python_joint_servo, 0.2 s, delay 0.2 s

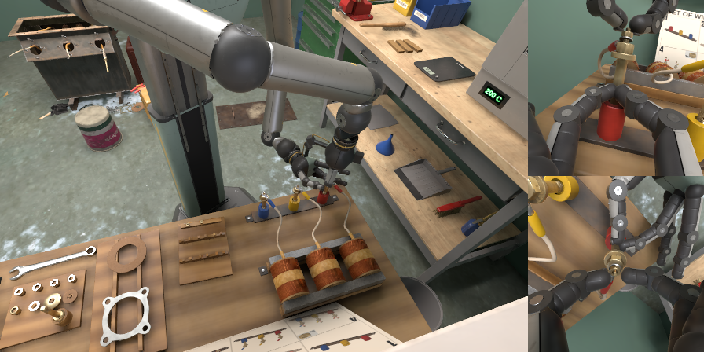R joints 79 -16 -111 56 -69 2 51, 481 139 124, -3 1 -100, -40 92 2, 9, tips 0 -14 129, 23 97 134, 0 13 131, -23 95 135. L joints -2 19 -62 57 65 35 145, 462 145 63, 94 -28 19, -30 -95 10, 0, tips 0 7 144, 23 -93 137, 0 -6 148, -23 -93 137. Torso joints 895. Base. Camera 728 -372 762, -46 44 -77, 67 74 3
right.servo_j([1.370, -0.282, -1.930, 0.981, -1.212, 0.039, 0.885])
right.gripper.move(0.009)
right.move_thumb(0.000, -0.014, 0.129)
right.move_index(0.023, 0.097, 0.134)
right.move_middle(0.000, 0.013, 0.131)
right.move_ring(-0.023, 0.095, 0.135)
left.servo_j([-0.036, 0.327, -1.086, 1.002, 1.128, 0.615, 2.523])
left.gripper.move(0.000)
left.move_thumb(0.000, 0.007, 0.144)
left.move_index(0.023, -0.093, 0.137)
left.move_middle(0.000, -0.006, 0.148)
left.move_ring(-0.023, -0.093, 0.137)
torso.move(0.895)
base.move(0.000, 0.000, 0.000)

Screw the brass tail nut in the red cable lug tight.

right.servo_j([1.471, -0.322, -2.114, 1.040, -1.077, 0.198, 0.077])
right.gripper.move(0.010)
right.move_thumb(0.000, -0.014, 0.130)
right.move_index(0.023, 0.103, 0.129)
right.move_ring(-0.023, 0.102, 0.129)
left.servo_j([-0.024, 0.321, -1.087, 0.998, 1.118, 0.610, 2.520])
left.move_thumb(0.000, 0.003, 0.143)
left.move_index(0.023, -0.092, 0.137)
left.move_middle(0.000, 0.007, 0.143)
left.move_ring(-0.023, -0.092, 0.137)
